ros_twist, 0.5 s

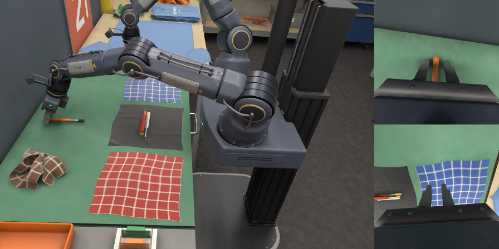R 459 -242 853, 0 0 -100, 0 -100 0, 21. L 743 -7 760, 42 -1 -91, 4 -100 3, 35. Base. Camera 294 875 1443, -6 -79 -61, -100 2 7

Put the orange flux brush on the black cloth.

right_twist: {linear: {x: 0.000, y: 0.000, z: 0.000}, angular: {x: 0.00, y: 0.00, z: 0.00}}
right_gripper: {position: 0.021}
left_twist: {linear: {x: 0.000, y: 0.000, z: 0.000}, angular: {x: 0.00, y: 0.00, z: 0.00}}
left_gripper: {position: 0.000}
cmd_vel: {linear: {x: 0.000, y: 0.000}, angular: {z: 0.000}}
